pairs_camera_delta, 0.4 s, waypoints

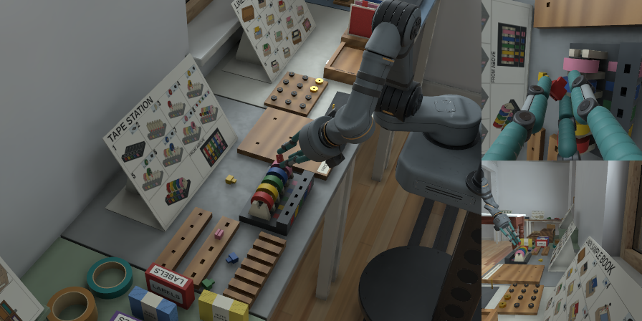R 120 -9 1649, -45 25 86, 88 -5 48, 26. Base. Camera 1232, -1 -74 -67

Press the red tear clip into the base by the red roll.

position x=+8 y=+42 z=-47 rotation rx=-15.6 ry=-0.2 rz=+20.5 grip=-26 | base forward=+0 left=+0 turn_left=+0.0
